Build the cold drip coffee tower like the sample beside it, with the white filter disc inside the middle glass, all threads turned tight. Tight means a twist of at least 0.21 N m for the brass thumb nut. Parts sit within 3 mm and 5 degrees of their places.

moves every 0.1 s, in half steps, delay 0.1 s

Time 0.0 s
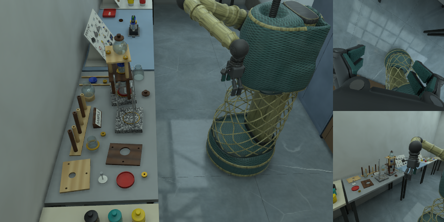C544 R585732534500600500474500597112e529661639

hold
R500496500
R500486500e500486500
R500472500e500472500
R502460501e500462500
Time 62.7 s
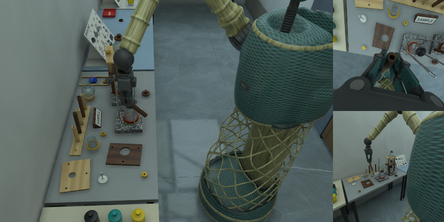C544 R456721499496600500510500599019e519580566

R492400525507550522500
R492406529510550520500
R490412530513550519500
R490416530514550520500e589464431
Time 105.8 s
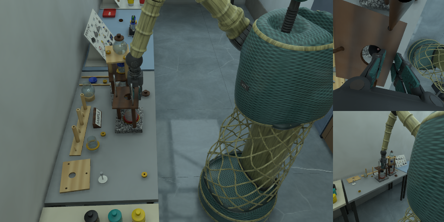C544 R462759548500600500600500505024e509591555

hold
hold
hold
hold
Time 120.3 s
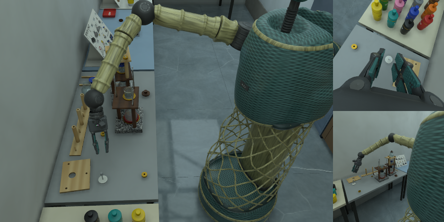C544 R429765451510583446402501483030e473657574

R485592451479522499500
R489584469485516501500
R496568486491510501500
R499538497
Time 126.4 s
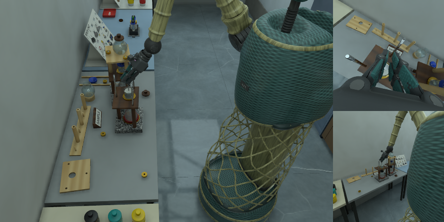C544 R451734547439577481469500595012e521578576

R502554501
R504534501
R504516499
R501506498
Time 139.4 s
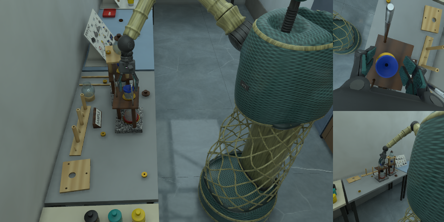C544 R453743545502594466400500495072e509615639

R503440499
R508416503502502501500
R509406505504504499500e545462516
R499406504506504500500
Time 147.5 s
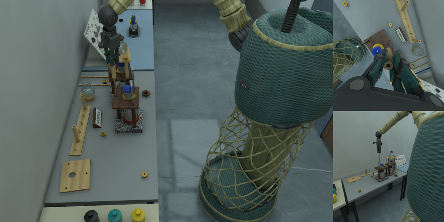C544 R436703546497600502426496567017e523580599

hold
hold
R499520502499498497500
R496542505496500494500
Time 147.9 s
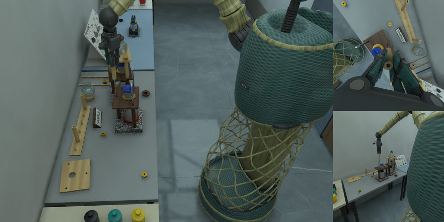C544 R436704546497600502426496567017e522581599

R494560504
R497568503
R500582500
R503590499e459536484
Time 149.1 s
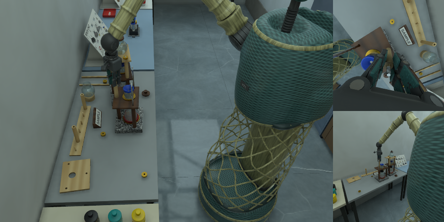C544 R435735547499600500426499568017e507594596

R502500501500498500521
hold
R501500498500500500500
R501498498
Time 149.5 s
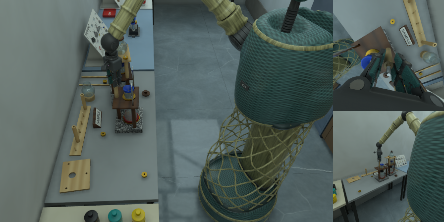C544 R435735547500600500426500567039e507594596

R501498498
hold
hold
hold
R500468500
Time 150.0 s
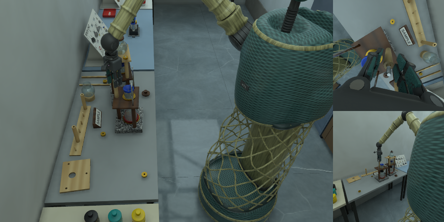C544 R435735547500600500426499567038e507594596

R500438500
R503420499
R502422501
R490430505
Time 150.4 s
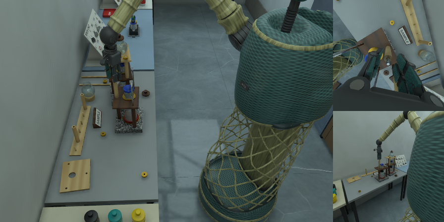C544 R435720547499600500426499567038e514587599

R474440514500500500506
R447460533
R423484546
R414522547e452552515
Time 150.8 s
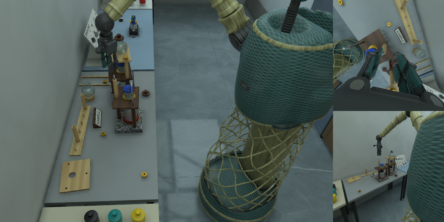C544 R427711552499600500426499567044e513589603

R414550540e442564508
R423570535e439568500
R430578531
R435582531
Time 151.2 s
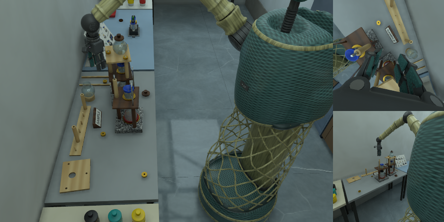C544 R409722561500600500426500567044e501603604

R433584528
R432584525
R431586523
R433588522
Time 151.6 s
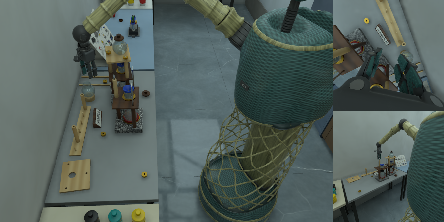C544 R394740567500600500426500567044e489621601

R439592519
R447596514499500502500
R456598510e460596486
R473588505
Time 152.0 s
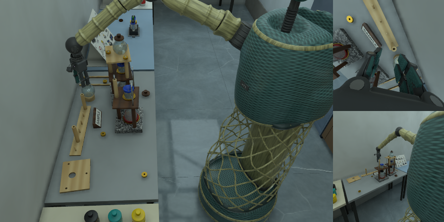C544 R381760572500600500426500567044e479641597

R487572502
R496538499
hold
hold
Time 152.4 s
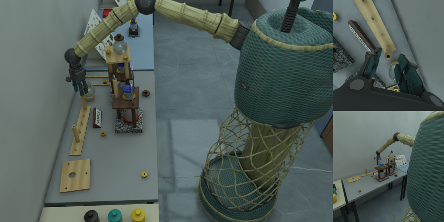C544 R378772573500600500426500567044e477649596

hold
R501518496
R502536494
R501544496
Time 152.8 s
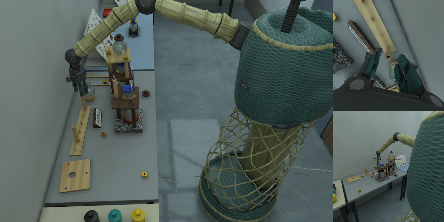C544 R378775572500600500426500567044e476651595

R501540498500498500500
R503530499
R501516498500500500500
hold
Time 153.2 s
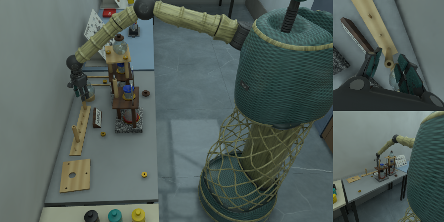C544 R378782572500600500426500567044e475656594

hold
R502498501500500500464
hold
hold
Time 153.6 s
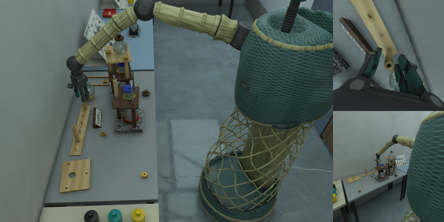C544 R378783572500600500426500567038e475656594

hold
hold
hold
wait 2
R501484498
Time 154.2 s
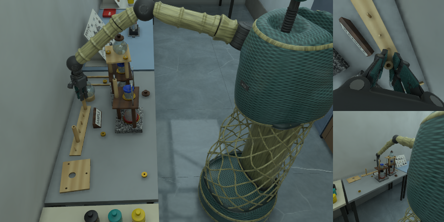C544 R378783572500600500426500567016e475656594

R501464498
R503438499500502500500
R504418499500506500500
R512402496500516500500
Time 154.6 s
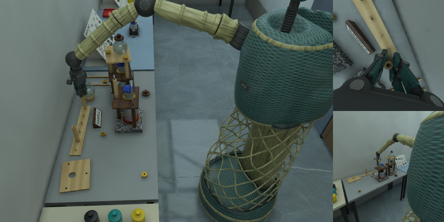C544 R378771572500600500427500568016e477648595

R522396493500524500500e528418512
R533394490502530501500e535410510
R542394489503532499500
R549396487501534498500
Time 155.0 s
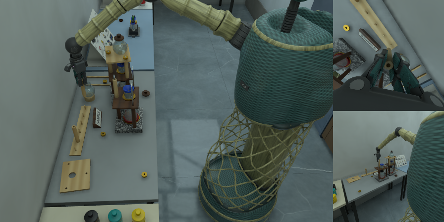C544 R385749570499600500443499582016e484628597

R551400486501536498500
R556402485501538498500
R560404487503538499500
R563406488503538499500
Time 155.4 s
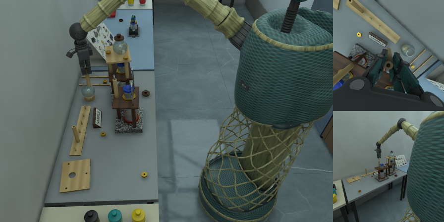C544 R396728568499600501467499595016e496607596

R565408490501540498500
R566408493501540498500e566420493
R568412498503540499500
R572414499503540499500
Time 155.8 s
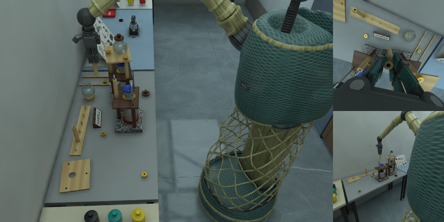C544 R410709567499600502497498600016e511589593

R576416501501538498500
R578416501501536498500
R582422502501536498500
R589434501501534498500e589440486
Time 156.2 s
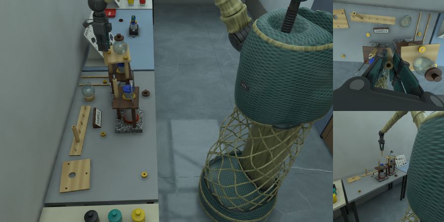C544 R427691567500600502524498597016e529574590

R597448499501532498500e589444486
R602472497501528496500e584452482
R599498496501524496500e572462482
R573524495501514498500e542480487
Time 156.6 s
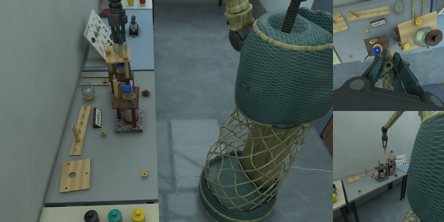C544 R448685567501600503544497590016e547563587

R544538496e515492493
R520530498501500498500e499500497
hold
hold
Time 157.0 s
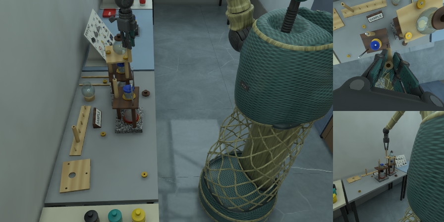C544 R454690567502600503545497589016e549562586

hold
hold
R508516494
R516532491
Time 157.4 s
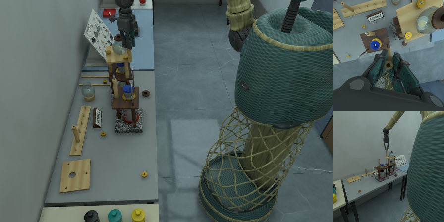C544 R455691566502600503545497589016e549562586

R513536492
R506530496
R501528498
R501528498
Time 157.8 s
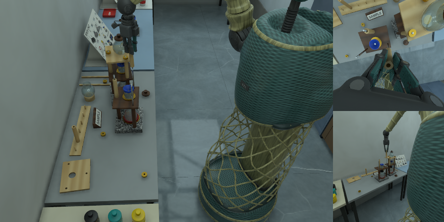C544 R457698565502600503545496589016e546563584

R501528498
R501524498
R499514497
hold
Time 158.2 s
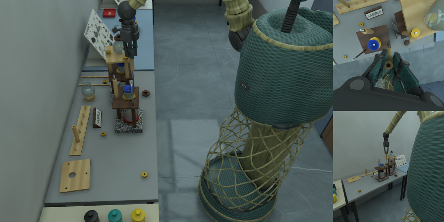C544 R457704565502600504545496589016e543565583

R501500498
hold
R501502498
R501520503495500502500
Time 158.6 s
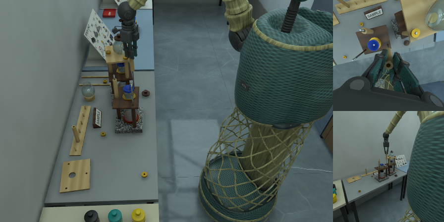C544 R457704565502600504545496589016e543565582

R502542505492500504500
R502556505e469520523
R501566503
R500580500
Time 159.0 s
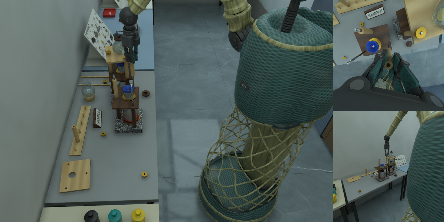C544 R457715566500600500545500589016e536569586

R501590498
R502582501
R500562500
R500538500
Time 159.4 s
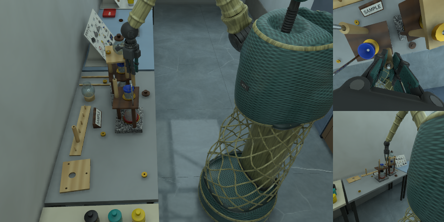C544 R457733566500600500545500589016e524576583

R501520498
hold
hold
R500502500
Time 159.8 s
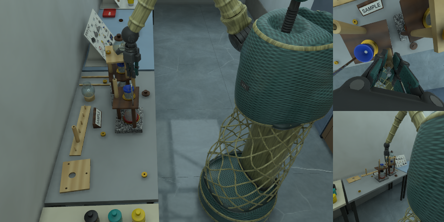C544 R457735566500600500545500589016e523577582

hold
R500500500
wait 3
R501500498500500500521
hold
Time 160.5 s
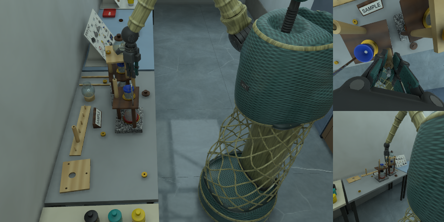C544 R457735566500600500545500589019e523577582

hold
hold
hold
hold
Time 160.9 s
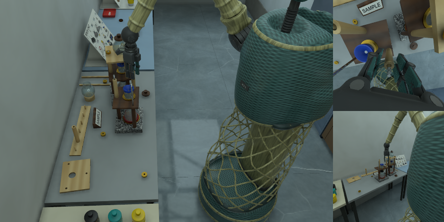C544 R457735566500600500545500589037e523577582

hold
hold
R500470500
R502442501
R502426501
